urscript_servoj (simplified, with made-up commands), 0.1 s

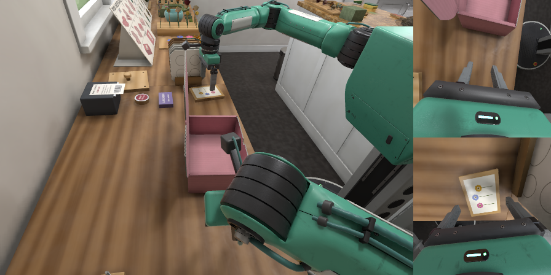R joints 96 63 -93 100 93 -91 28, 581 -389 867, 1 0 -100, 17 -99 0, 110. L joints 92 49 -83 87 111 -85 -55, 640 237 920, -5 -41 -91, -100 9 2, 44. Torso joints 486. Base. Camera 740 443 1310, -15 -73 -67, -99 16 5
right: servoj([1.6726, 1.0995, -1.6222, 1.7512, 1.6163, -1.5895, 0.4854])
right: rq_move(1)
left: servoj([1.5980, 0.8487, -1.4413, 1.5268, 1.9398, -1.4903, -0.9663])
left: rq_move(153)
set_torso([0.486])
set_base([0.000, 0.000, 0.0000])

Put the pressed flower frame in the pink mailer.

right: servoj([1.6665, 1.1007, -1.6301, 1.7531, 1.6111, -1.5771, 0.4858])
left: servoj([1.5911, 0.8500, -1.4438, 1.5292, 1.9356, -1.4828, -0.9687])
set_torso([0.491])
set_base([0.000, 0.000, -0.0003])
